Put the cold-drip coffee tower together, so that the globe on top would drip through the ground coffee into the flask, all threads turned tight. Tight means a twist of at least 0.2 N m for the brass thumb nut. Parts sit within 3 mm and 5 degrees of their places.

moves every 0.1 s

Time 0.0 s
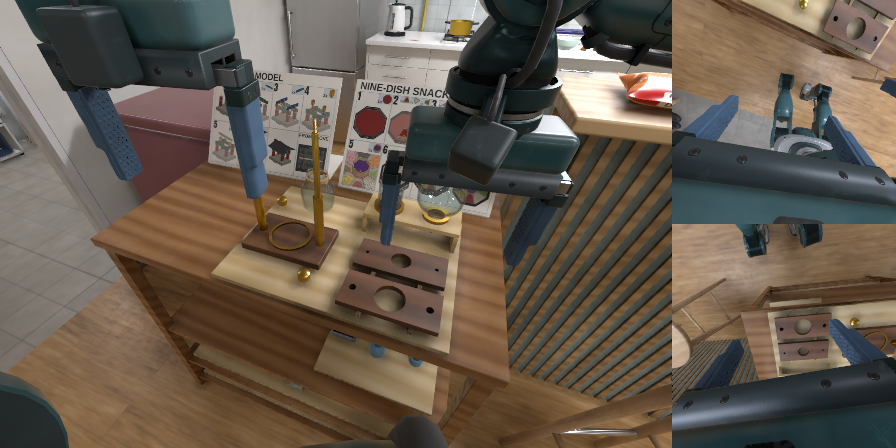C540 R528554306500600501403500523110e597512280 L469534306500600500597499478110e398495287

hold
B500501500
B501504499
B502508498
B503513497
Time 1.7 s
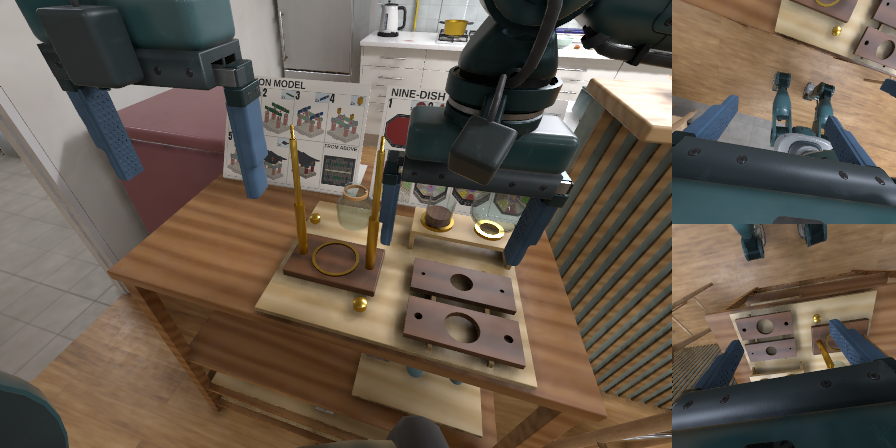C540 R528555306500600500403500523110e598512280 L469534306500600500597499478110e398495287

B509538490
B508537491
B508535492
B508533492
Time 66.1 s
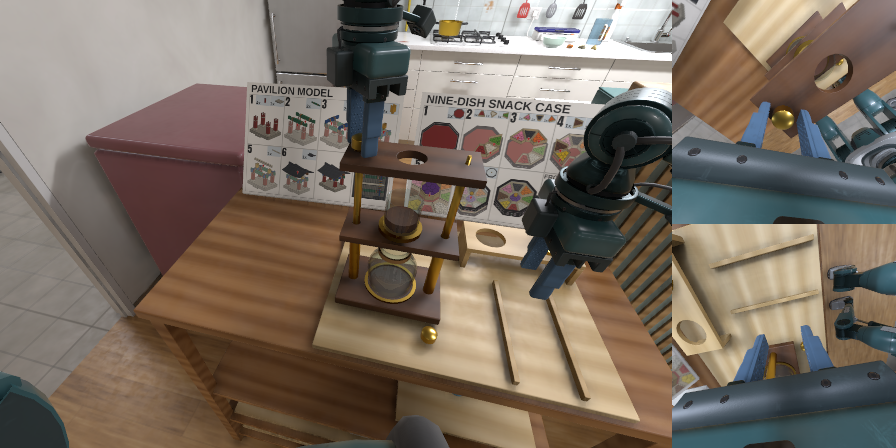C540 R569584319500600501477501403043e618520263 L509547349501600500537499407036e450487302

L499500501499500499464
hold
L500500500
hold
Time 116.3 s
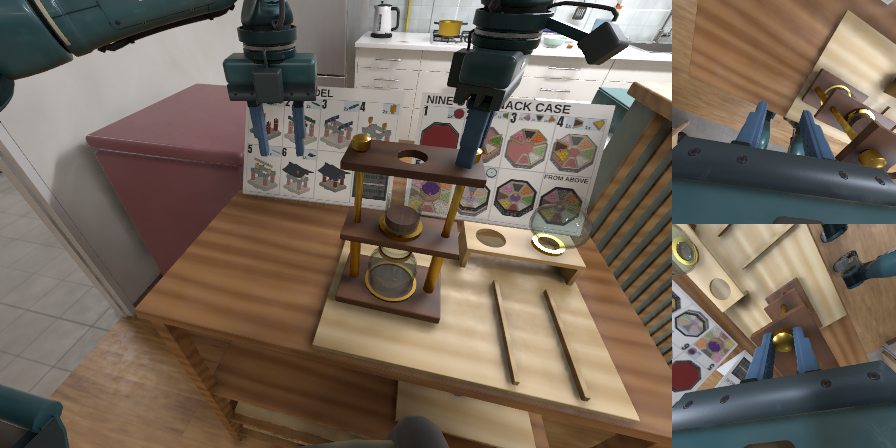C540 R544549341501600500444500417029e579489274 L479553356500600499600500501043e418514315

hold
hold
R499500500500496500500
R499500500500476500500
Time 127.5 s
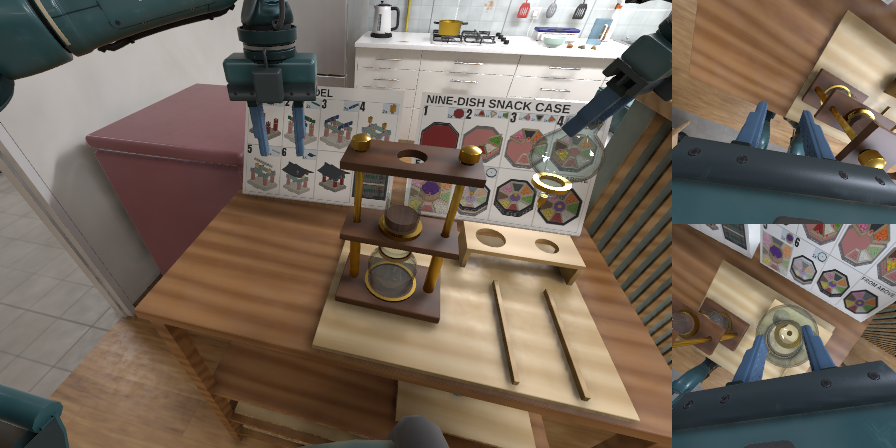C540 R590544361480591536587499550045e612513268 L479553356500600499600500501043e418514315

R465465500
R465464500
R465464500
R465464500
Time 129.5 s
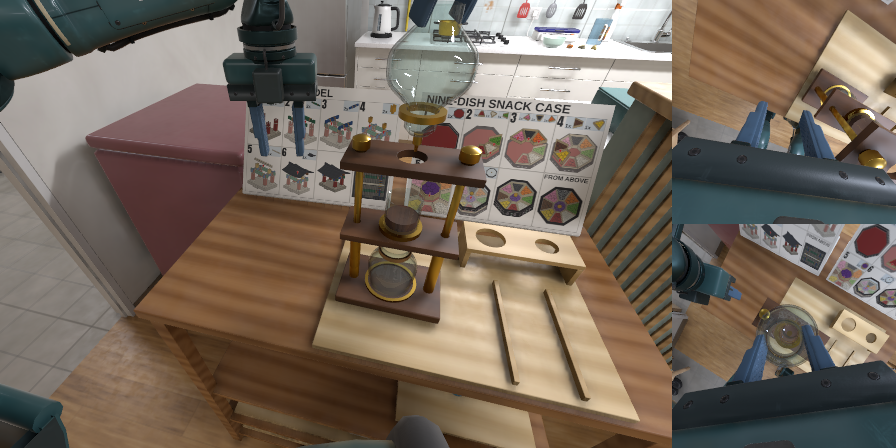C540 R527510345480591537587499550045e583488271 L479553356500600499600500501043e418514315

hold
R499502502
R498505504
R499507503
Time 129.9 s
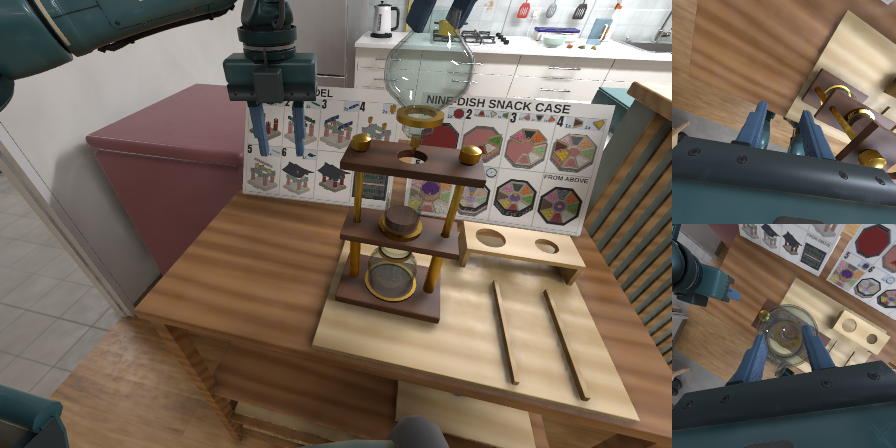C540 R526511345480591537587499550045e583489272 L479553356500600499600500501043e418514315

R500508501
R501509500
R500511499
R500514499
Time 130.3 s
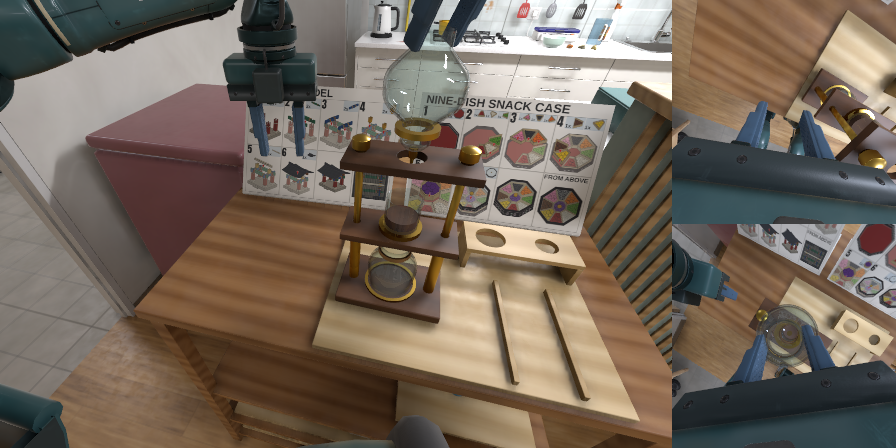C540 R526517346480591537587499550045e584490272 L479553356500600499600500501043e418514315

R500515500
R500515500
R500514500
R500511499
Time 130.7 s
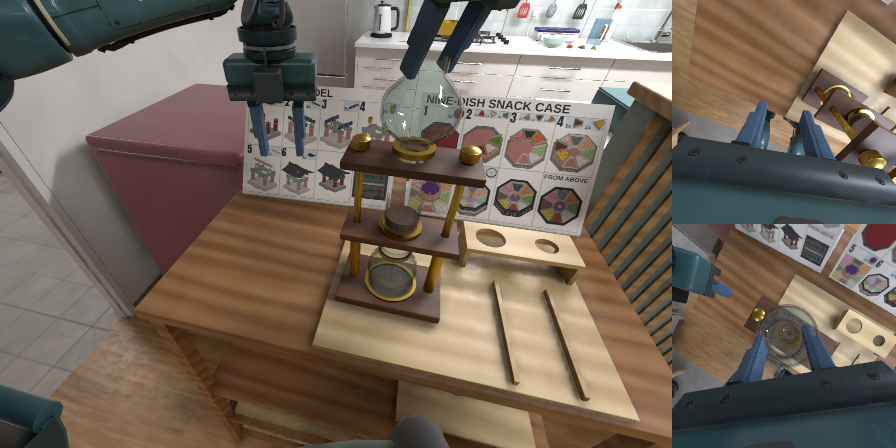C540 R526523346480591537587499550045e587492273 L479553356500600499600500501043e418514315

R500508499
R500504500
hold
hold
R500501500500500499517
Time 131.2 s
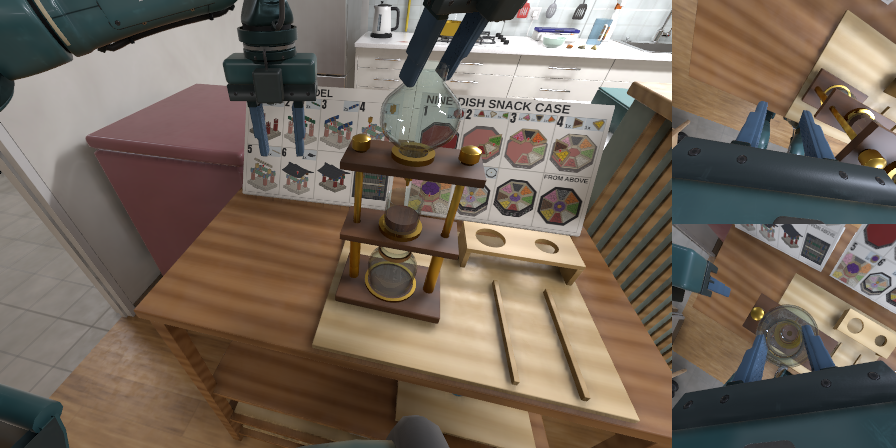C540 R526524346479591537587499550045e588493273 L479553356500600499600500501043e418514315

hold
hold
R500500500
hold
hold
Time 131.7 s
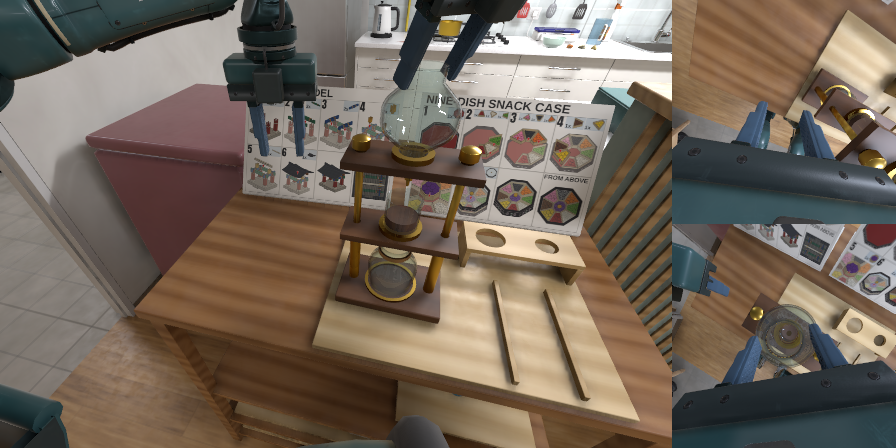C540 R526525346480591537587499550062e588492273 L479553356500600499600500501043e418514315

hold
hold
R502492497
R504484493500500500504e500493492
R507479488e503490488
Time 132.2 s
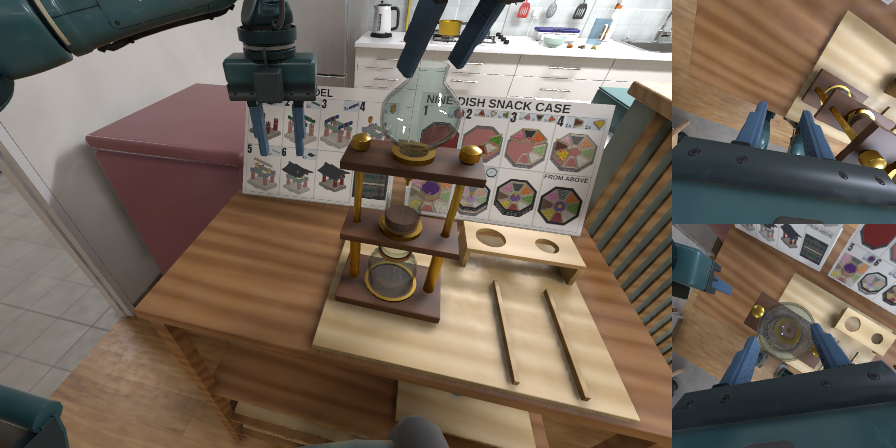C540 R527521344480591537587499550066e588491271 L479553356500600499600500501043e418514315

R510479483500500500516
R512488478
R514499474499500500523
R514505473
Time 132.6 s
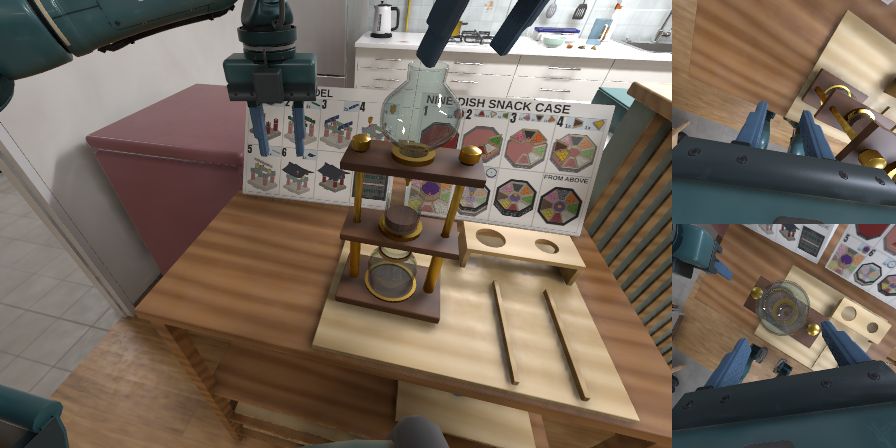C540 R533517334480591537587499550096e594489265 L479553356500600499600500501043e418514315

R515504472500500500518
R516504469
R517503467500500500503
R515502472
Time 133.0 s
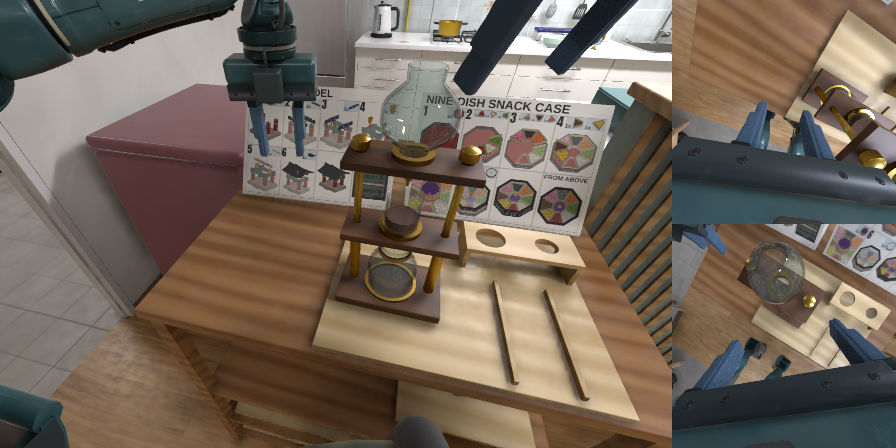C540 R539518322480591537587499550110e604491255 L479553356500600499600500501043e418514315

R510502481
R505501491
hold
hold
R500501500
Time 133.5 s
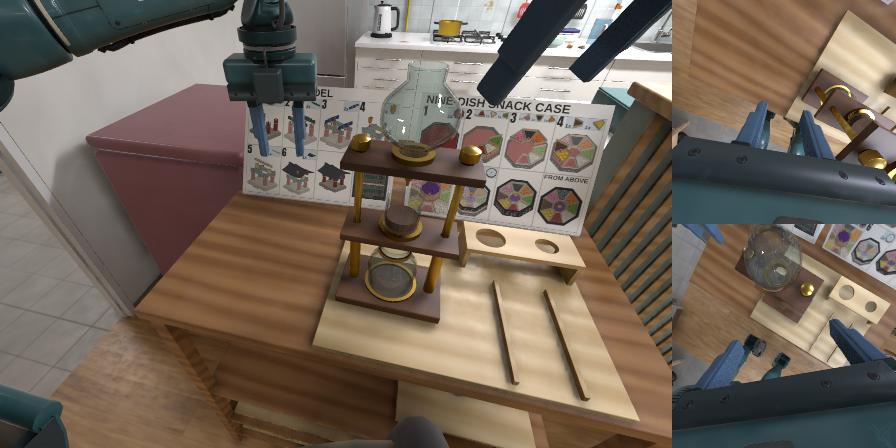C540 R542518317480591537587499550110e608492251 L479553356500600499600500501043e418514315

hold
hold
hold
hold
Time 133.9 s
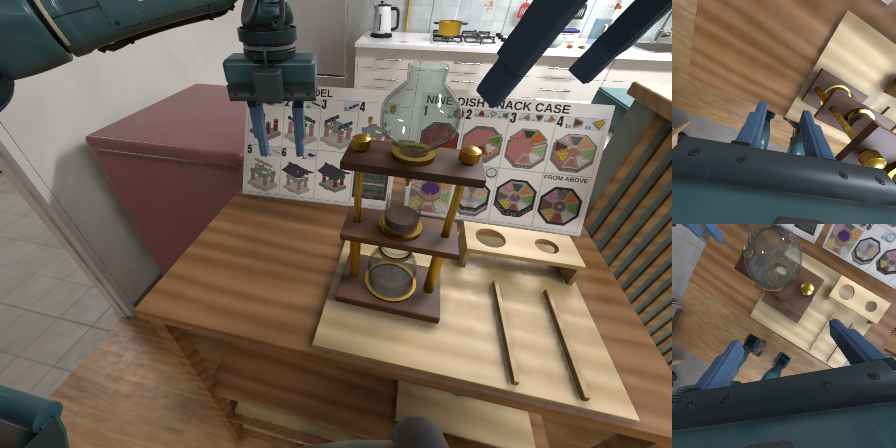C540 R542519317480591537587499550110e608492251 L479553356500600499600500501043e418514315

hold
hold
hold
hold
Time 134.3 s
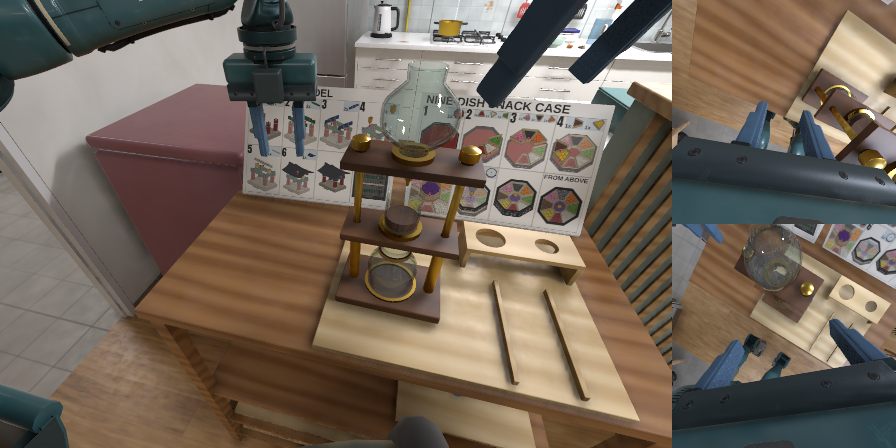C540 R542519317480591537587499550110e608492252 L479553356500600499600500501043e418514315

done
